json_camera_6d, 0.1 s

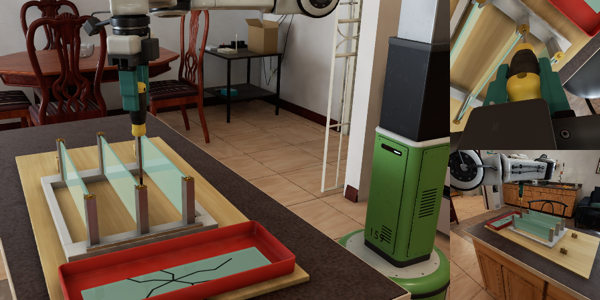R -164 -90 931, 1 94 34, -29 33 -90, 31. Base. Camera 551, 1 -94 -35
{"arm": {"position": [-0.164, -0.090, 0.931], "rotation": [0.956, 0.089, -0.279, -0.292, 0.331, -0.897], "gripper": 0.031}, "base": [0.000, 0.000, 0.000]}

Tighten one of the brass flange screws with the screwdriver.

{"arm": {"position": [-0.164, -0.084, 0.934], "rotation": [0.974, 0.065, -0.216, -0.225, 0.339, -0.914], "gripper": 0.022}, "base": [0.000, 0.000, 0.000]}
